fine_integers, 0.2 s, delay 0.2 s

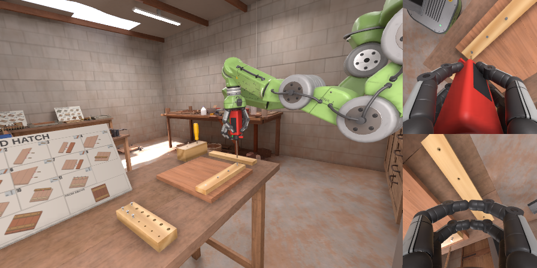R 595 -236 111, -5 5 -100, -70 -72 0, 0, tips 18 -8 130, 18 5 130, -18 6 130, -18 -7 130. L 524 -70 205, -4 -4 -100, 87 49 -5, 18, tips 21 16 144, 18 -18 145, -18 -16 145, -18 18 145. Base. Camera 288 699 364, 46 -86 -21, -89 -46 -6
59545,-23586,11122,-28853,11684,953,0,1845,-797,13002,1842,505,12992,-1842,617,12977,-1842,-680,12974,52390,-7017,20506,-15740,-27049,837,1781,2065,1594,14426,1842,-1788,14494,-1842,-1630,14494,-1842,1752,14475,0,0,0

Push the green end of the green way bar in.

59733,-24384,10832,-29284,11362,87,0,1845,-668,12933,1842,221,12845,-1842,357,12863,-1842,-406,12856,52361,-7094,20541,-15356,-27261,832,296,1834,-1415,12727,1842,2580,11613,-1842,2650,11601,-1842,-2450,11670,-6,-5,4
